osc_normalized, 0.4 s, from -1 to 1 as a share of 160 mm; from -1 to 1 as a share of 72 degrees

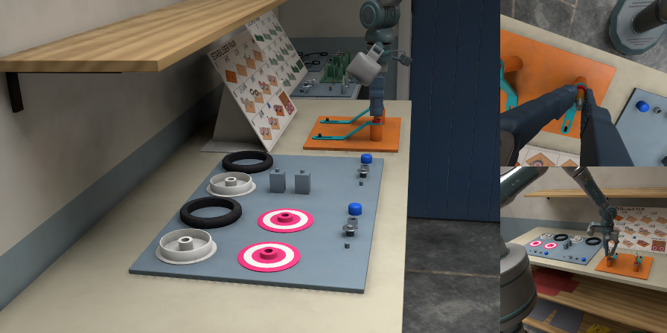R 307 -529 92, 2 1 -100, 34 94 2, 13. Base. Camera 818 1022 536, -10 -93 -34, -99 13 -5

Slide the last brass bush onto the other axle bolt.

[0.001, 0.006, -0.009, 0.000, 0.000, 0.000, 0.49, 0.000, 0.000, 0.000]
